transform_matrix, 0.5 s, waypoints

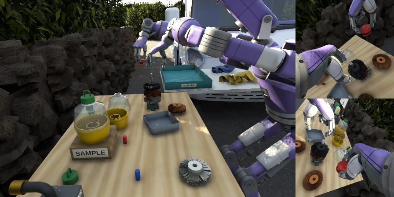R 646 -324 258, 0 0 -100, 60 80 0, 37, tips 14 19 124, 22 71 125, 5 71 125, -10 43 56. L 566 -154 246, -1 1 -100, -99 17 1, 57, tips 15 -11 124, 23 -83 126, 6 -83 125, -10 -40 66. Base. Camera 651 820 466, -3 -92 -38, -100 5 -5
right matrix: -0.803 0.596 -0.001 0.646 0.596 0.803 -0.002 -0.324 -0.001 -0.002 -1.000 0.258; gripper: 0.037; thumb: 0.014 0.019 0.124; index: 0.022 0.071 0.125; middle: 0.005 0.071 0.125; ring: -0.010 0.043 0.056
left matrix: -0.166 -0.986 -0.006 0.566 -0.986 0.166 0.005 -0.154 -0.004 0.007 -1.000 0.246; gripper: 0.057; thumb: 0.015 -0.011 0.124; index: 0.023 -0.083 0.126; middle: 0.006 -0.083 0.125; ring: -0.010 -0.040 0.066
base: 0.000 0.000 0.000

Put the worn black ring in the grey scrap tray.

right matrix: -0.803 0.596 -0.001 0.646 0.596 0.803 -0.002 -0.324 0.000 -0.002 -1.000 0.258; gripper: 0.022; thumb: 0.017 0.061 0.108; index: 0.020 0.047 0.117; middle: 0.005 0.049 0.117
left matrix: -0.171 -0.985 0.000 0.595 -0.985 0.171 0.002 -0.172 -0.002 0.000 -1.000 0.204; gripper: 0.058
